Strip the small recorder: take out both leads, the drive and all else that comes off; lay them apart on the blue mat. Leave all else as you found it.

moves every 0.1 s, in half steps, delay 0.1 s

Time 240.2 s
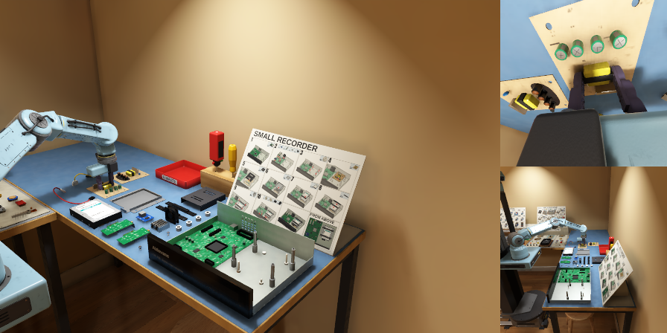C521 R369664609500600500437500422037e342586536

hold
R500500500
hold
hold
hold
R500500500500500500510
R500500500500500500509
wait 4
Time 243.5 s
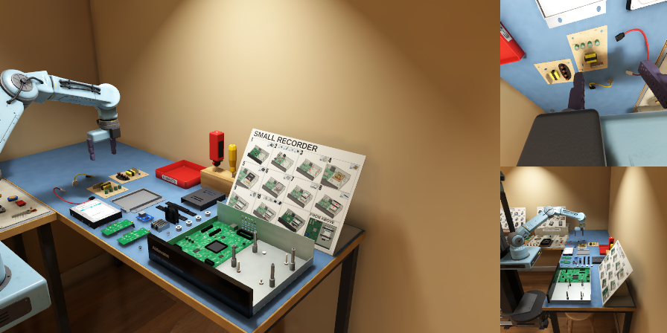C521 R379626598500600500437500422072e342556527

hold
hold
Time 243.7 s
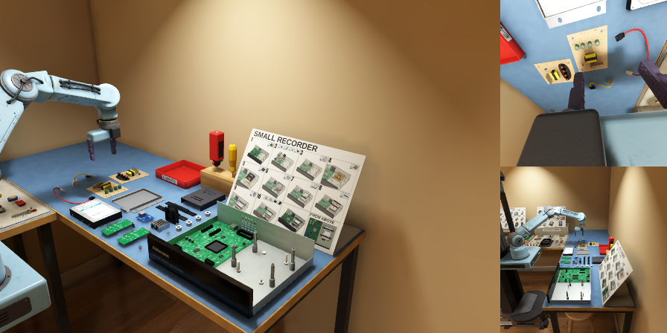C521 R379626598500600500437500422072e342557527

hold
hold
hold
hold
hold
hold
hold
hold
hold
hold
hold
hold
R501500499
done
